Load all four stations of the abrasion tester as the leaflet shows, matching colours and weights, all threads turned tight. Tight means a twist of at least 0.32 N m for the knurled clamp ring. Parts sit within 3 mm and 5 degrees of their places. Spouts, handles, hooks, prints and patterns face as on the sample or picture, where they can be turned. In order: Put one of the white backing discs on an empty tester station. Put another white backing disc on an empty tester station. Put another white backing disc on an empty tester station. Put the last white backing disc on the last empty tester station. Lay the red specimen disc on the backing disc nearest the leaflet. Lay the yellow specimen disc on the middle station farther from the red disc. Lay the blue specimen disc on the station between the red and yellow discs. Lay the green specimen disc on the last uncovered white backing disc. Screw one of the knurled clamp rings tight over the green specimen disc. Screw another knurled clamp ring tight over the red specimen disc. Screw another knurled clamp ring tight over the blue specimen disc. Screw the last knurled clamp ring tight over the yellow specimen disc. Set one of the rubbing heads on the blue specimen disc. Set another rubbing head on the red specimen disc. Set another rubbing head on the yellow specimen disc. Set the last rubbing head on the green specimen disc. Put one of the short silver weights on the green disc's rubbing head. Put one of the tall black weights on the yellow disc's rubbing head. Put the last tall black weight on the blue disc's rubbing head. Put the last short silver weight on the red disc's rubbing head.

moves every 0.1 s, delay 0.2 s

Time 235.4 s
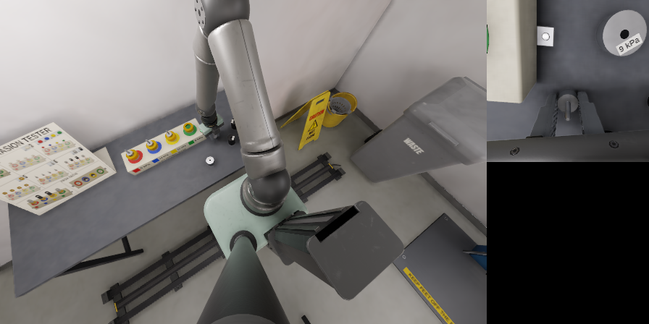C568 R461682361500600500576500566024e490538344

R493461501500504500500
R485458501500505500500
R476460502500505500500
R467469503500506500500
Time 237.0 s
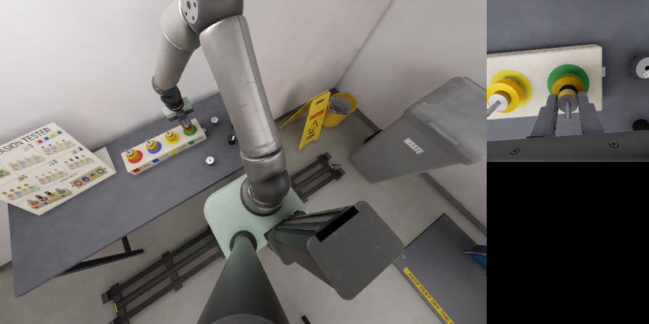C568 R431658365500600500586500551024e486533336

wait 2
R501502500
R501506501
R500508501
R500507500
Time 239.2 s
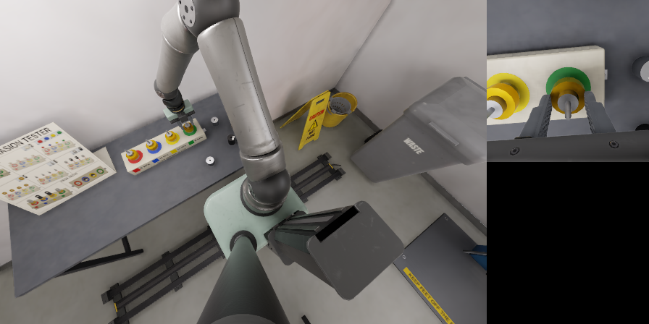C568 R431660365500600500586500551040e485534337

R504462502500500500513
R515472510
R526487519
R534504525
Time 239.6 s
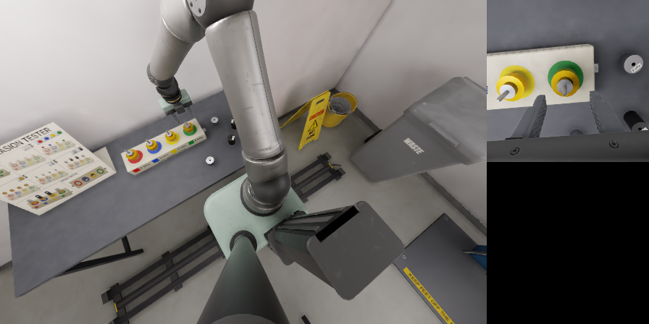C568 R435646367500600501586500551053e492527331

R537517526
R536527525
R533532523
R526534519e508518524
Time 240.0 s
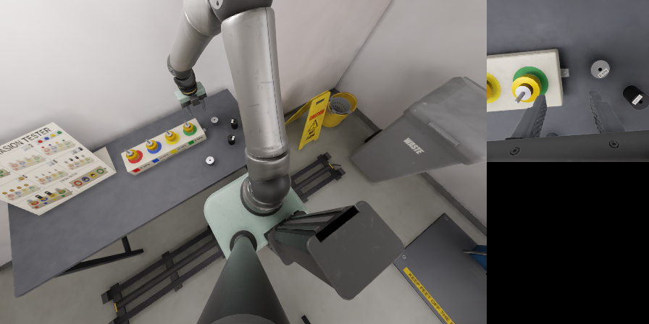C568 R450652378500600500586500551053e498529336

R519533514
R512527508
R506520504
R503514502
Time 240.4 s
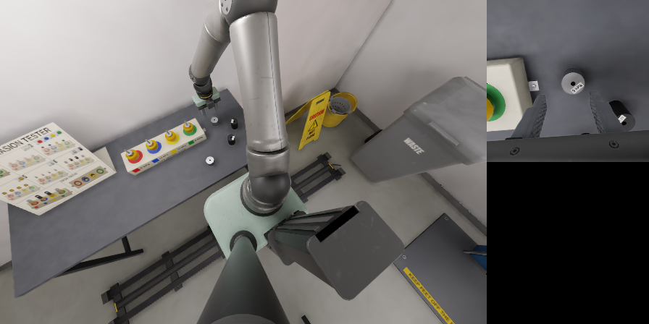C568 R459666384500600500586500551053e500536345

R501510501
R500507500
R500505501
hold
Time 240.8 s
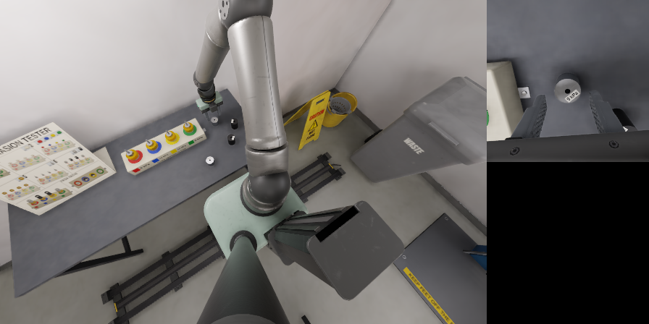C568 R460671384500600500586500551053e499539348

hold
R500501499
R500509500
R500516500
R500517500
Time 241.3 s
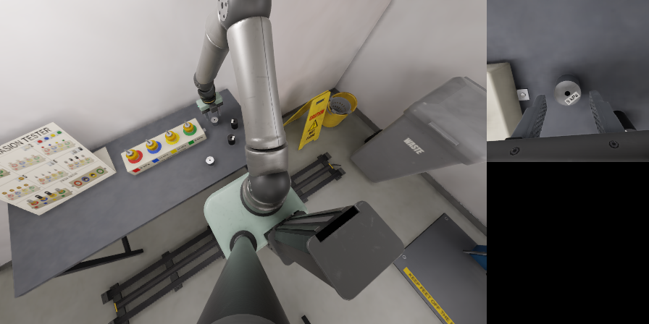C568 R460672385500600500586500551053e498540349

R500514500
R500512500
R500509500
R500506500
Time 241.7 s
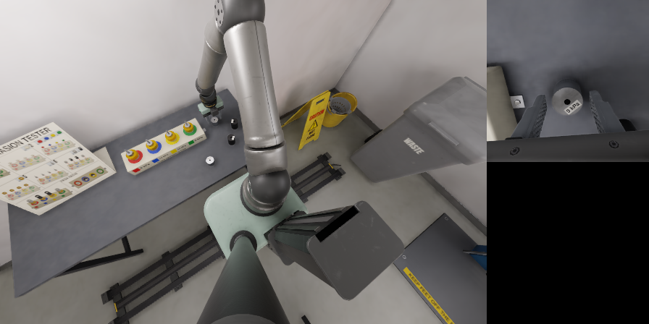C568 R460679385500600500586500551053e496545352

R500504500500500500475
hold
hold
hold
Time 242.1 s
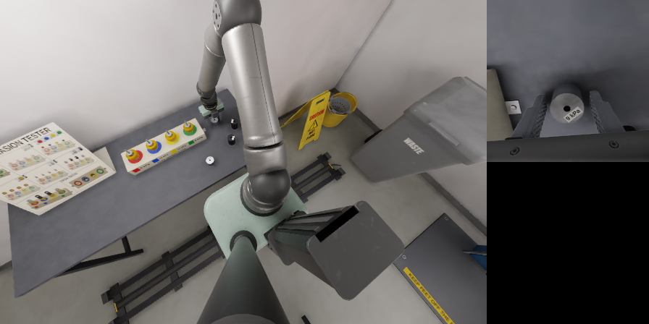C568 R460682385500600500586500551037e495546353

R500498500
R499488500500501500500
R498475499500504500500
R494462495500510500500
R489453492500515500500
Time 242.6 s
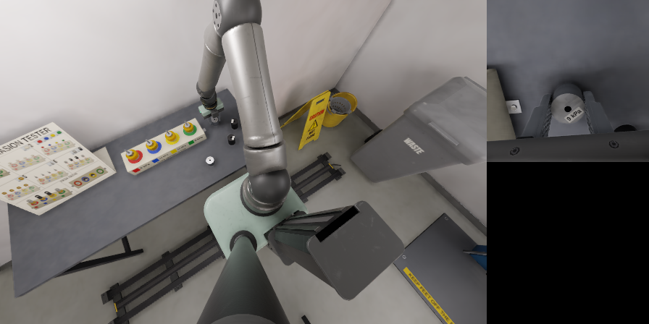C568 R460680385500600500586500551038e496545351

R483452488500518500500
R477455484500519500500
R471460480500519500500e493480473
R467465477500519500500
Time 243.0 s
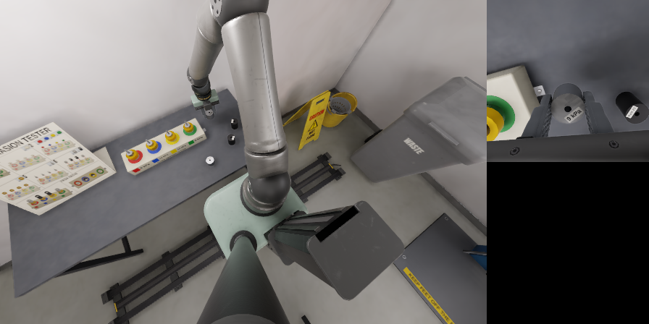C568 R454659380500600500596500528038e495530337

R466474476500518500500
R467482477500515500500
R474492482500511501500
R482499487500508501500
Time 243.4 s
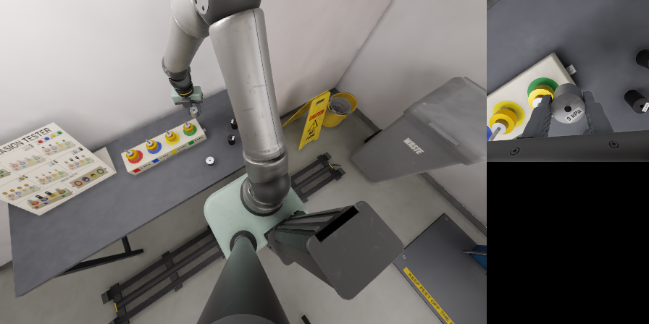C568 R440646370500600500600500500038e490525327

R488503492
R493505496500501500500
R497505498
R499504499
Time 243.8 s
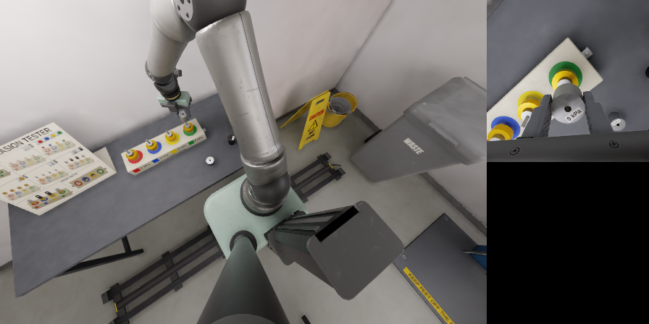C568 R432646365500600500600500491038e486526326

hold
R500500500
hold
hold
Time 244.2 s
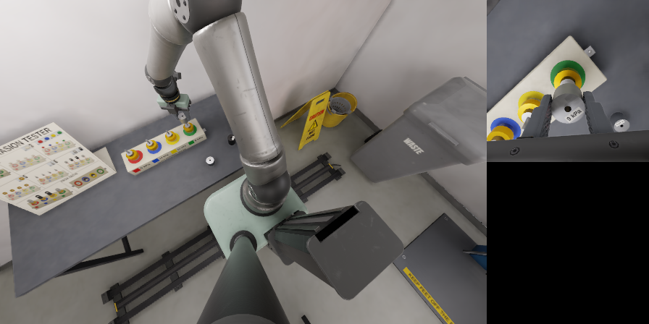C568 R432648365500600500600500490038e485527327

R500502500499501500500
R500506499
R500510500500501500500
R500511500
R500512500
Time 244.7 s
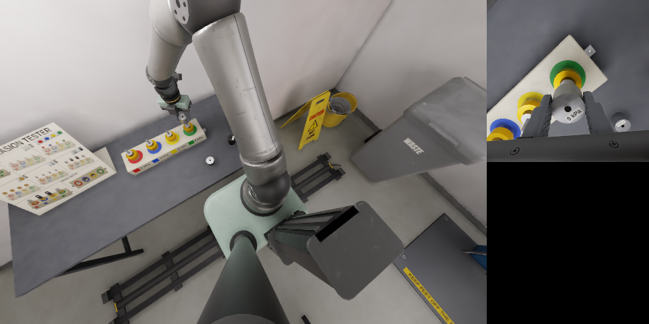C568 R432650365500600500599500489038e484528328

R500511500
R500509500
R501507500
R500505500
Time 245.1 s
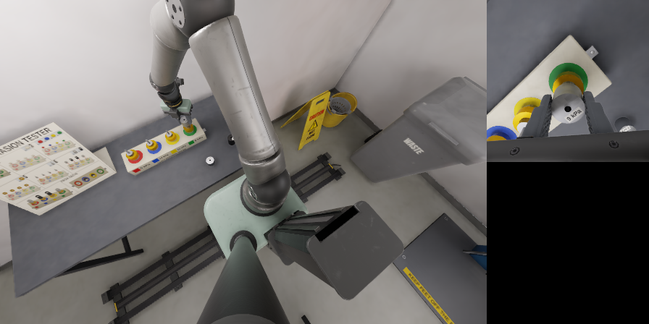C568 R431655365500600500599500489038e482530330

R500503499
hold
hold
R500499500
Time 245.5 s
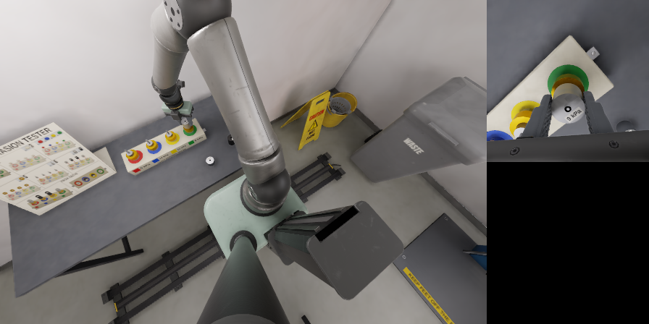C568 R431657365500600500599500489038e481531331

hold
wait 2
R500500500500500500516
hold
hold
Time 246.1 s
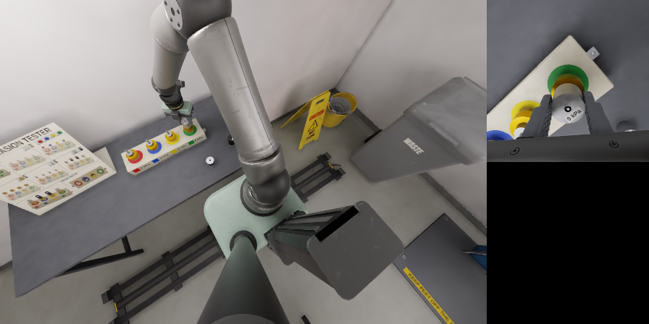C568 R431657365500600500599500489038e481531331

hold
R500497500
R500488500
R503480500
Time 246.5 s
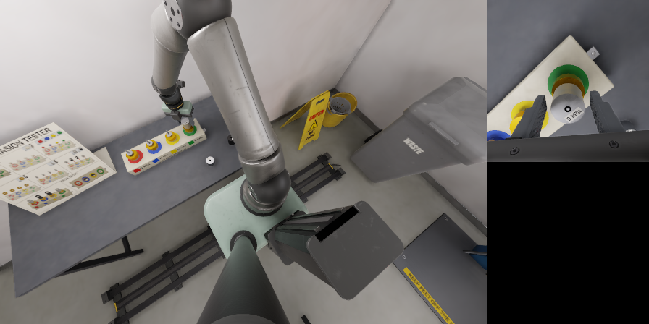C568 R431657365500600500599500489054e481531331

R511475502
R523478506
R536489510
R544502512
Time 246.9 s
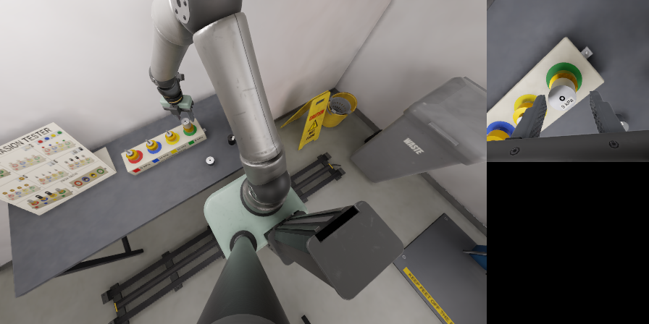C568 R437647366500600500599500489054e488525326

R546511513
R546515513
R545518512
R544521511
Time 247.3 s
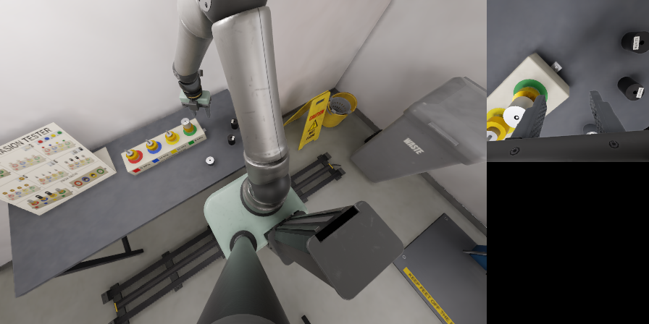C568 R457651372500600500599500489054e496524327

R543523511
R540523511
R535521510e515509517
R528518508e513509515
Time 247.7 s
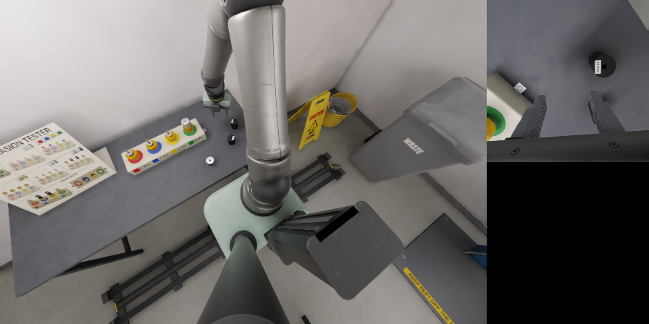C568 R475661376500600500599500489054e503527334

R520514505e508507511
R514511503e504506508
R509508503e502505506
R506507502e501504505
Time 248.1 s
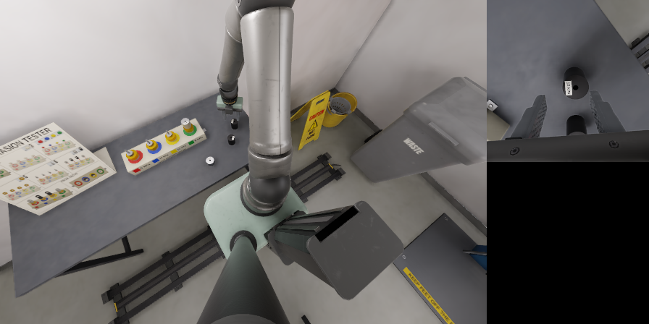C568 R485667379500600500599500489054e507529339

R503505501e501503504
R502503500
hold
hold
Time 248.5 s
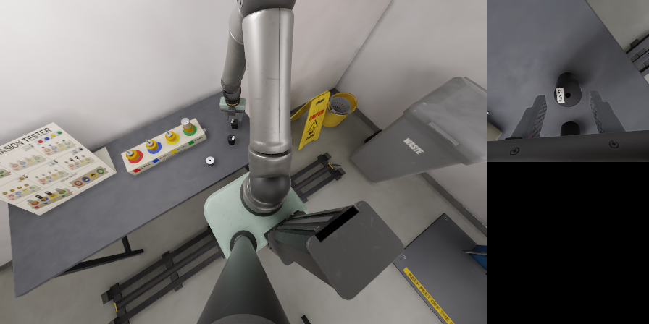C568 R487670379500600500599500489054e508531341

R500509500
R500518500
R499518500
R499513500
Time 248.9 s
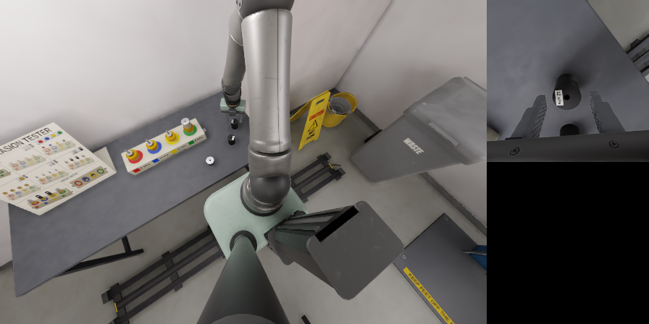C568 R487672379500600500599500489054e507532342

R500509500
R501506500500500500474
R500503500
hold
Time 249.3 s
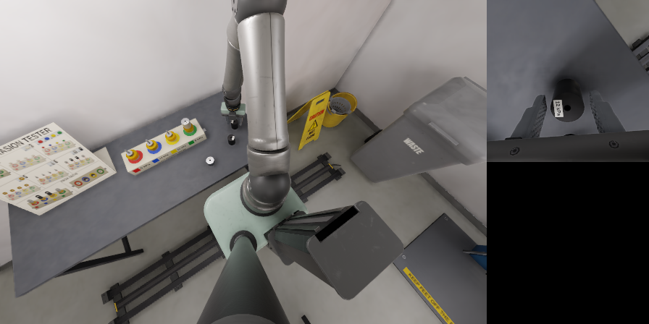C568 R487678379500600500599500489054e505537347

hold
R500498500
R500489500
R498477500500498500500
